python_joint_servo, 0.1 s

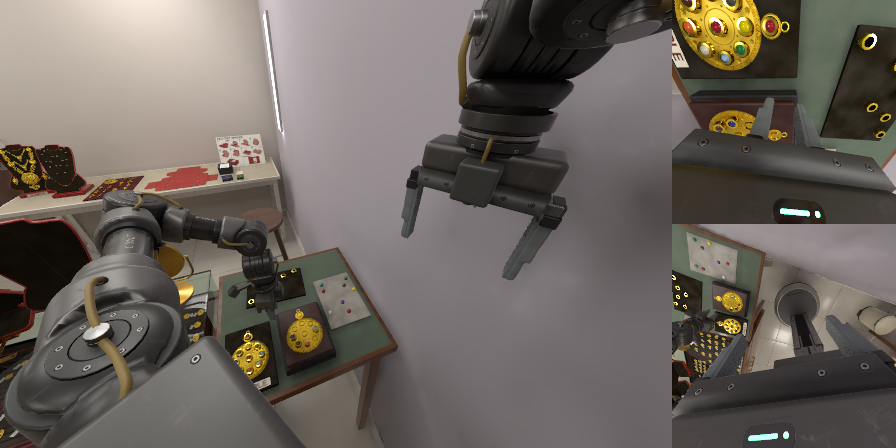R joints 158 -10 -117 90 -39 66 -154, 380 75 538, 0 0 -100, 0 -100 0, 110. L joints 82 79 -108 119 -66 -14 83, 334 483 85, 1 -2 -100, 70 72 0, 29. Torso joints 882. Base. Camera 120 55 716, 65 52 -56, 62 -78 0
right.servo_j([2.759, -0.180, -2.043, 1.567, -0.684, 1.153, -2.692])
right.gripper.move(0.110)
left.servo_j([1.425, 1.387, -1.893, 2.084, -1.146, -0.238, 1.446])
left.gripper.move(0.029)
torso.move(0.882)
base.move(0.000, 0.000, 0.000)

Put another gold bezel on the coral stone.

right.servo_j([2.759, -0.181, -2.044, 1.566, -0.684, 1.154, -2.693])
left.servo_j([1.398, 1.447, -1.883, 1.939, -1.107, -0.180, 1.251])
